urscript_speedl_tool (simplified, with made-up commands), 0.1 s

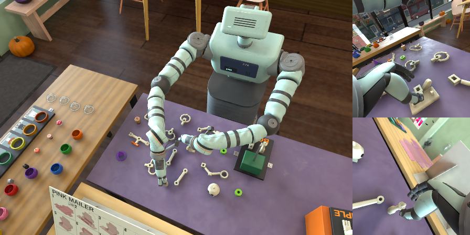R -121 1002 380, 0 100 0, -2 0 -100, 34, tips 13 16 105, 18 62 105, 3 62 105. L -5 1049 578, 13 93 35, 94 0 -34, 43, tips 12 -12 105, 18 -67 105, 3 -67 106. Base. Camera 1098, -6 82 56, 100 7 0

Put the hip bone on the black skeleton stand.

right: speedl(in_tool([0.000, 0.000, 0.000, 0.00, 0.00, 0.00]), a=5)
right: rq_move(149)
right: set_thumb([0.000, 0.000, 0.000])
right: set_index([0.000, 0.000, 0.000])
right: set_middle([0.000, 0.000, 0.000])
left: speedl(in_tool([-0.012, 0.001, 0.069, 0.02, 0.05, 0.06]), a=5)
left: rq_move(144)
left: set_thumb([-0.001, -0.031, 0.000])
left: set_index([0.000, 0.026, 0.000])
left: set_middle([0.000, 0.030, 0.000])
set_base([0.000, 0.000, 0.00])
